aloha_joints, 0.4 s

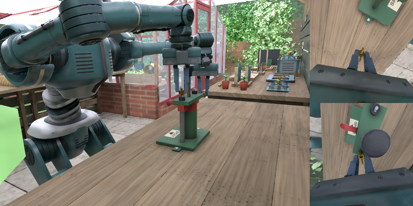R joints 102 8 -88 86 -78 94 -40, 431 40 994, 0 1 -100, 88 48 0, 16. L joints 94 63 -89 112 -87 93 -30, 419 286 931, 1 1 -100, -98 -19 -1, 16. Torso joints 335. Base. Camera 711 -589 1118, -50 83 -24, 86 51 -4
[1.639, 1.107, -1.559, 1.960, -1.525, 1.625, -0.527, 0.14, 1.784, 0.133, -1.539, 1.494, -1.363, 1.640, -0.704, 0.14, 0.335, 0.000, 0.000, 0.000]

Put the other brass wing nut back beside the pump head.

[1.779, 1.060, -1.506, 1.865, -1.412, 1.782, -0.309, 0.00, 1.780, 0.134, -1.543, 1.499, -1.369, 1.634, -0.700, 0.00, 0.332, 0.000, 0.000, 0.000]
